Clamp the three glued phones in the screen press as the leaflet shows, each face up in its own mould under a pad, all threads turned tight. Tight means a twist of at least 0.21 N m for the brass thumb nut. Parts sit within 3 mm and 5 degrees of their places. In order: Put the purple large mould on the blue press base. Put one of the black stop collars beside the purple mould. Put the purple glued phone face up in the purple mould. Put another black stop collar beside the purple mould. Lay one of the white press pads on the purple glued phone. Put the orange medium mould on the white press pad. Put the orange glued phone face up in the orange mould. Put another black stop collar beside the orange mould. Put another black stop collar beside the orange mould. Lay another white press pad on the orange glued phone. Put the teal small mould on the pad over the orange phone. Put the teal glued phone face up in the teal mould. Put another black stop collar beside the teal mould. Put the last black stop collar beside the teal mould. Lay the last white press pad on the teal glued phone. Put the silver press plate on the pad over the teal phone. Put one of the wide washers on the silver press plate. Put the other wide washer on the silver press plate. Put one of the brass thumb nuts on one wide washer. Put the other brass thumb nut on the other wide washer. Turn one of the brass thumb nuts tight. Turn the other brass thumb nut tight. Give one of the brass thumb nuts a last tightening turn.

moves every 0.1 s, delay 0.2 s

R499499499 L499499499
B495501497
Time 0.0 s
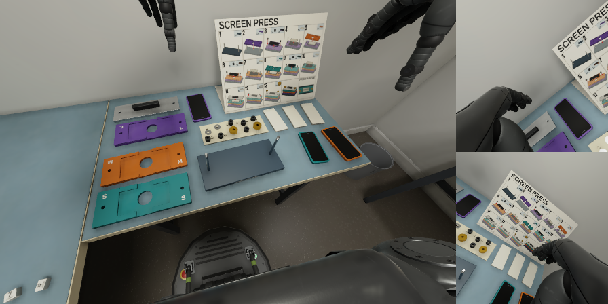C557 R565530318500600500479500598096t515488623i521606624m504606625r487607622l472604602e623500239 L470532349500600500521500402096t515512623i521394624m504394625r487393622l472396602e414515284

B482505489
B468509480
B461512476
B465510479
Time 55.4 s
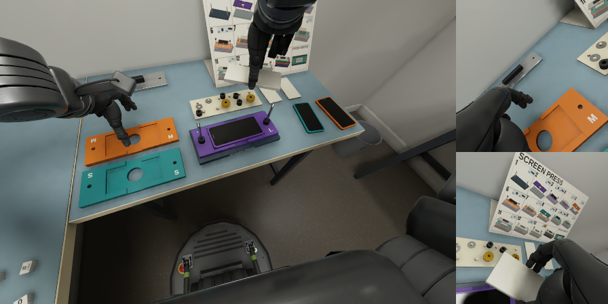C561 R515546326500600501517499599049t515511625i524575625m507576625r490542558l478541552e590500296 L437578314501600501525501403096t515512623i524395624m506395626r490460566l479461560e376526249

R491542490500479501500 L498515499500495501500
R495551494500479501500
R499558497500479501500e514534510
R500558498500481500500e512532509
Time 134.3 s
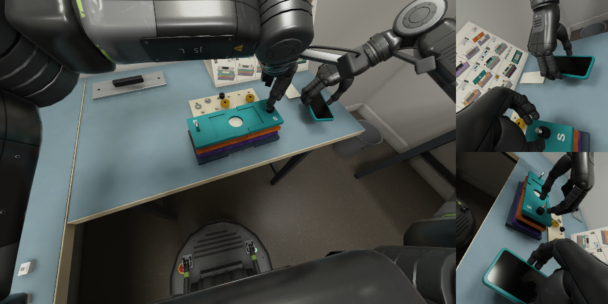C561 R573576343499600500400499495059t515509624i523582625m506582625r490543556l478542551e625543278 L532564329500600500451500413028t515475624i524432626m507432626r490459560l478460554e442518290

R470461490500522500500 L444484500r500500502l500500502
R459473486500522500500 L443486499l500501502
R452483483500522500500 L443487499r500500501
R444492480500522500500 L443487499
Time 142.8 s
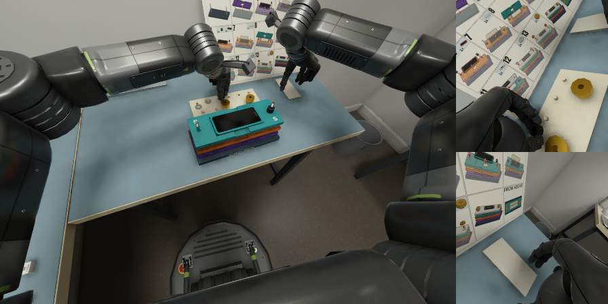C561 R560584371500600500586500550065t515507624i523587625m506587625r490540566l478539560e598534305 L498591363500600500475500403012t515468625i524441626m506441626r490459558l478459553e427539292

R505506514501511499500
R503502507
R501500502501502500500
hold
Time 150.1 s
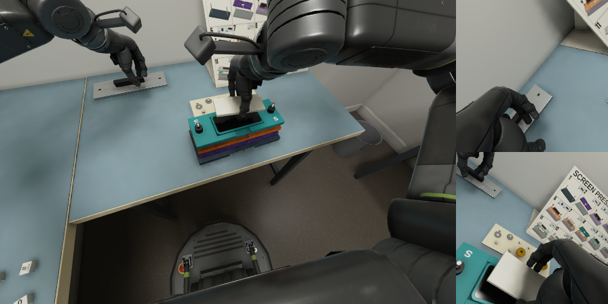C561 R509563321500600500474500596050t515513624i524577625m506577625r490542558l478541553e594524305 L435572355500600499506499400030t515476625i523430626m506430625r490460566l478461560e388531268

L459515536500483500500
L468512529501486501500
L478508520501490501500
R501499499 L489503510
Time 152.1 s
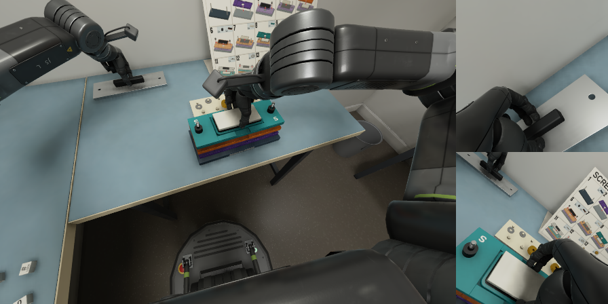C561 R509571320499600500463499593051t515512624i524578625m506578625r490542558l478541553e598530305 L413589375500600500537500407022t515472625i524435626m506434625r490460566l478461560e396539276

Rt500497500i500503500m500502500 L500499499t500495500i500502499m500505500
R500499499t500495500i500506500m500507500r500500501l500500501 Lt500495500m500501500
R500495499i500506500r500500502 Lt501490496i499509497m500505497r500500499l501499499
R500492499t500498500r500501504l501497503 Lt502479492i498515496m499510495r500500497l501499498
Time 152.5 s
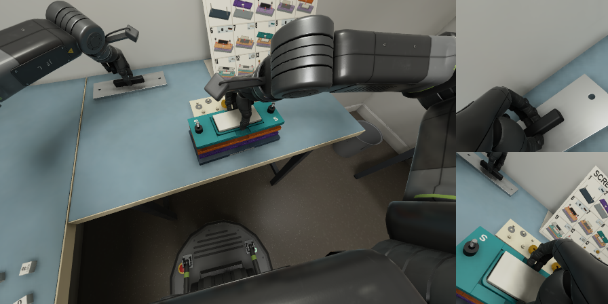C561 R509572320499600500463499593056t515510624i524581625m506580625r490541558l478541553e598530304 L413590375500600500537500407015t515469625i524438626m506438626r490460566l478461560e396540276

R500490500i500502500r500499505l501498504 Lt503471487i497519494m499515493l501500497
R500490499r500499505 Lm499513494r500500497l501500497
R500492499 Lr500500497
Rr500500502l500500502 Lr500500497l500500498
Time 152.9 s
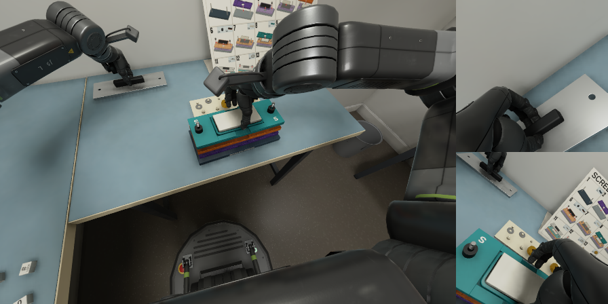C561 R509570320499600500463499593064t515507624i524586625m506586625r490541563l479539556e598529304 L413590375500600500537500407012t515467624i524440626m506440625r490460564l479461557e396540276

Rr500500502 Lr500500497l500500498
Rl500500502
Lr500499497l500499498
R501496500500499500500 L500496499
R503489501500497500500e504493495 L500492499
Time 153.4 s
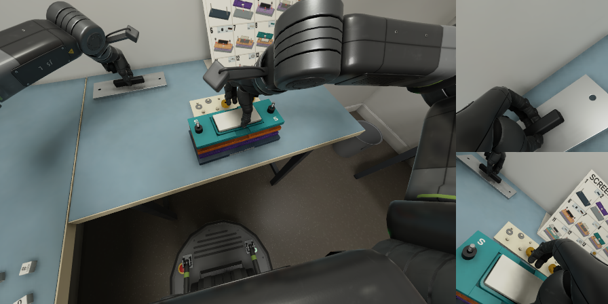C561 R509568320499600500463499593064t515507624i524586625m506586625r490540566l478539559e598529304 L413590375500600500537500407012t515467624i524441626m506440625r490460560l479461554e396540276

R513484507500495500500e516498489 L501483498t504471487r500499498l500499498
R528485515500492500500e530504479 L503469498
R542491523500490500500e541514471 L515462492
R549496527500489500500 L533463484r499499499l500499499
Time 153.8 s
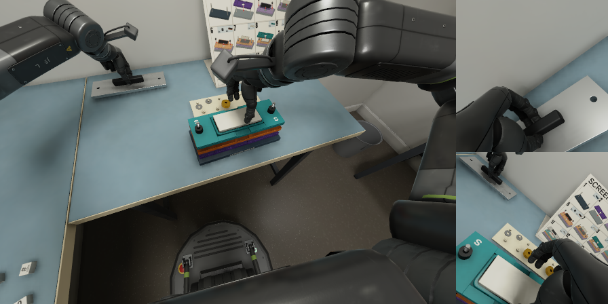C561 R512565322499600500459500591064t515507624i524586625m506586625r490540566l478539559e600527302 L413588374500600499537500407012t515467624i524440626m506439625r490459557l478459552e396539276

R551498529501489500500 L549470477
R551500529501489499500 L554475474
R550499529501489499500 L554478474
R550499529500489499500 L554478473
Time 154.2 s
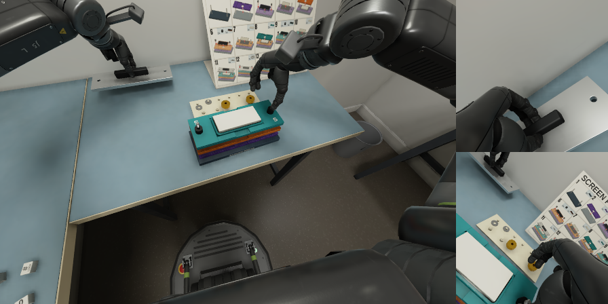C561 R529564332499600500447499585064t515507624i524586625m506586625r490540566l478539559e615533291 L425576369500600500537500407012t515467624i525440626m506439625r490458556l478458551e396533276

R549500528500489499500 L554478473
R547503527500489499500 L555477473
R538508522501490499500 L554478473
R523513513501492499500 L554478473
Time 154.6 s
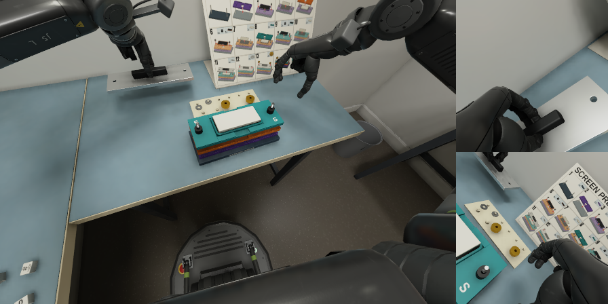C561 R549565345500600499434500575064t515507624i524586625m506586625r490540566l478539559e624539281 L448568359500600500537500407012t515467624i525440626m506439625r490458556l478458551e401526278

R509513505501494499500 L554478473
R502507500 L553477474
R500502499500499500500 L553478474
L554478473
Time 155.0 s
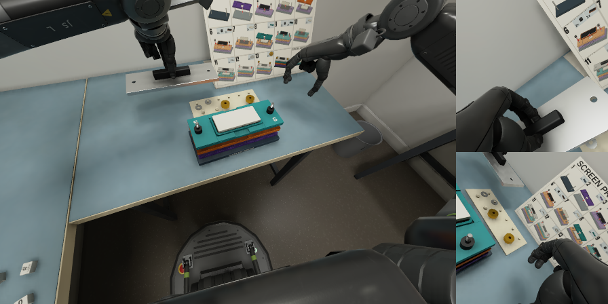C561 R555569349500600500428500570064t515507624i524586625m506586625r490540566l478539559e625541279 L468561349500600500537500407012t515467624i525440626m506439625r490458556l478458551e411520282

L554478472
L554477473
L552484474
L550498475
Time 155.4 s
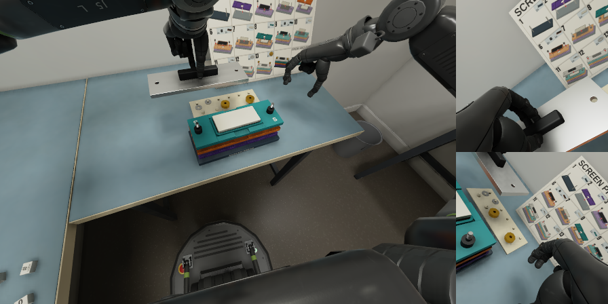C561 R555569349500600500428500570064t515507624i524586625m506586625r490540566l478539559e625541279 L486555341500600500537500407012t515467624i525440626m506439625r490458556l478458551e421515285

L538511480
L521519488
R498498499 L506516495
L500509498
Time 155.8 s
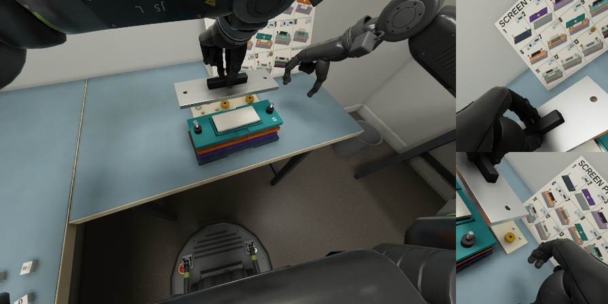C561 R555569349500600500428500570064t515507624i524586625m506586625r490540566l478539559e625541279 L503556333500600500537500407012t515467624i525440626m506439625r490458556l478458551e435512287

Lt505471488i496518493r500499500
hold
hold
hold
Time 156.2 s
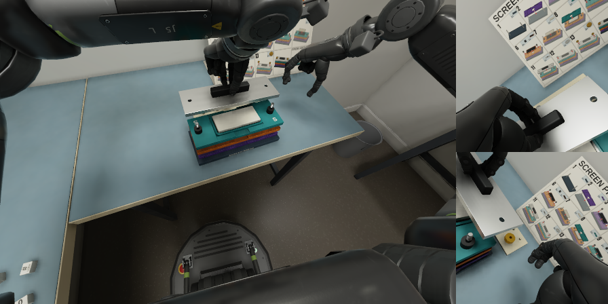C561 R555569349500600500428500570064t515507624i524586625m506586625r490540566l478539559e625541279 L504560332500600500537500407012t515467624i524440626m506439625r490458556l478458551e436514288

hold
L498496499
hold
hold
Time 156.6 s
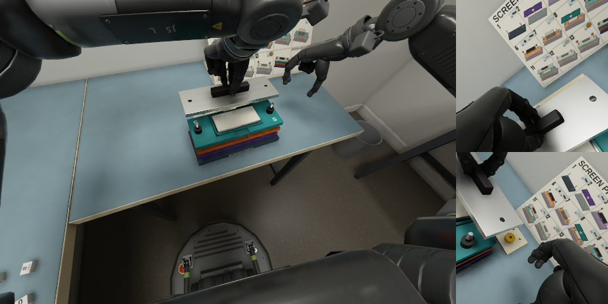C561 R555569349500600500428500570064t515507624i524586625m506586625r490540566l478539559e625541279 L504560333500600500537500407012t515467624i524440626m506440625r490457556l478458551e436514288

hold
L502498491501500500500
L505498483502500499500
L508498473
L509498470502499498500e506487495
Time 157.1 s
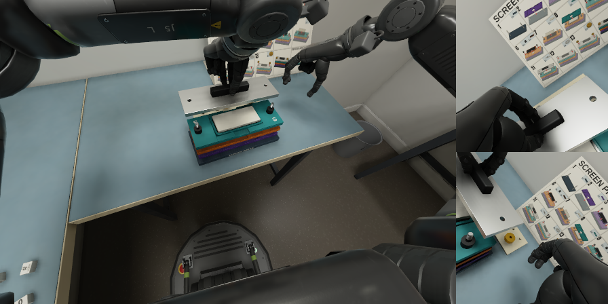C561 R555569349500600500428500570064t515507624i524586625m506586625r490540566l478539559e625541279 L504560332500600500537500407012t515467624i524440626m506440625r490457556l478458551e436514288

Re500497500 L508499473e506485494
L506500480501499499500e505486494
L502501489e503493497
L501503495e504497499
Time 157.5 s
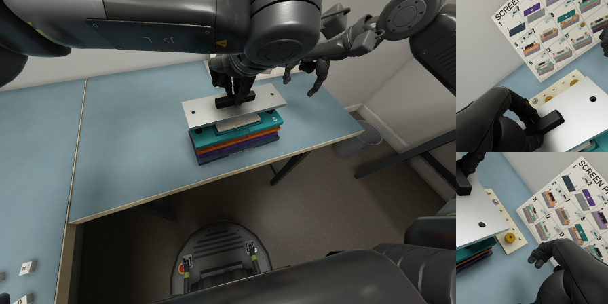C561 R555569349500600500428500570064t515507624i524586625m506586625r490540566l478539559e625541279 L508560322502600503537502407012t515467624i524440626m506440625r490457556l478458551e437510286

L500503498
L500503498
L499502498
L499501499
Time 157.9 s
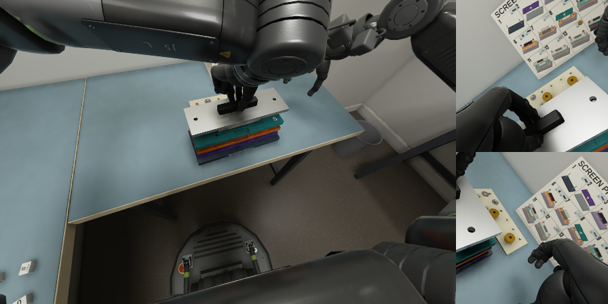C561 R555569349500600500428500570064t515507624i524586625m506586625r490540566l478539559e625540278 L509562320502600503538502407012t515467624i524440626m506440625r490457556l478458551e438509286

L499500499
hold
hold
hold
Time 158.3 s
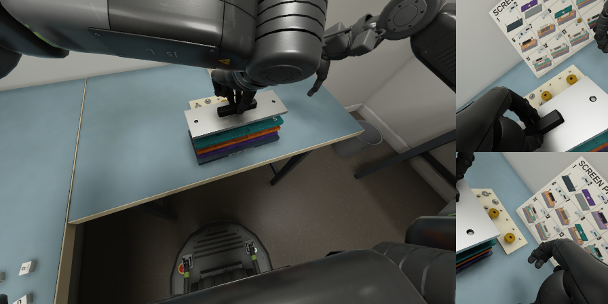C561 R555569349500600500428500570064t515507624i524586625m506586625r490540566l478539559e625540279 L509563320502600503538502407012t515467624i524440626m506440625r490457556l478458551e438509286

Ri500502500
Rt500496501i498506501m499489498
Rt500489501i495511501m499467480
Rt500484499i494516499m500460461
Rt500486497i494511498m501472458
Rt500492498i496507498m501489473
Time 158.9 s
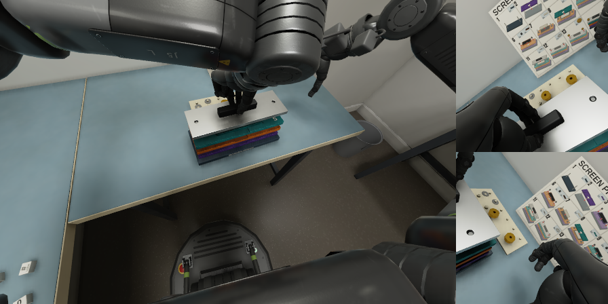C561 R555569349500600500428500570065t515502625i522593626m505572621r490540566l478539559e625540278 L509563320502600503538502407012t515467624i524440626m506440625r490457556l478458551e438509286

hold
Rm500499494
Rm500500495
L499498499
